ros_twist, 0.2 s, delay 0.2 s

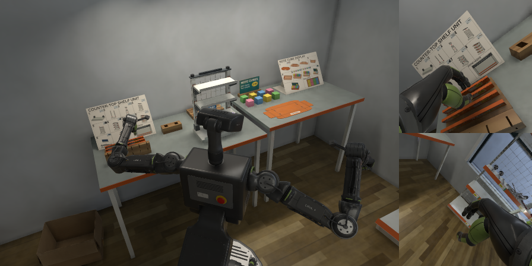R 288 -580 938, 7 -5 -100, 86 -50 8, 42, tips 15 18 124, 24 75 125, 6 75 125, -10 40 66, -21 39 59. L 386 703 880, 17 15 -98, -69 -69 -22, 16, tips 15 -31 124, 24 -62 125, 7 -62 125, -10 -40 66, -22 -39 60. Base. Camera -837 -321 1798, 77 35 -53, 37 -93 -7

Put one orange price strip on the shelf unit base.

right_twist: {linear: {x: -0.002, y: 0.002, z: 0.001}, angular: {x: 0.00, y: 0.00, z: 0.00}}
right_gripper: {position: 0.042}
right_thumb: {thumb_x: 0.000, thumb_y: 0.000, thumb_z: 0.000}
right_index: {index_x: 0.000, index_y: 0.000, index_z: 0.000}
right_middle: {middle_x: 0.000, middle_y: 0.000, middle_z: 0.000}
right_ring: {ring_x: 0.000, ring_y: 0.000, ring_z: 0.000}
right_little: {little_x: 0.000, little_y: 0.000, little_z: 0.000}
left_twist: {linear: {x: -0.091, y: 0.101, z: -0.136}, angular: {x: -0.07, y: 0.06, z: 0.03}}
left_gripper: {position: 0.016}
left_thumb: {thumb_x: 0.000, thumb_y: 0.000, thumb_z: 0.000}
left_index: {index_x: 0.000, index_y: 0.000, index_z: 0.000}
left_middle: {middle_x: 0.000, middle_y: 0.000, middle_z: 0.000}
left_ring: {ring_x: 0.000, ring_y: 0.000, ring_z: 0.000}
left_little: {little_x: 0.000, little_y: 0.000, little_z: 0.000}
cmd_vel: {linear: {x: 0.000, y: 0.000}, angular: {z: 0.00}}
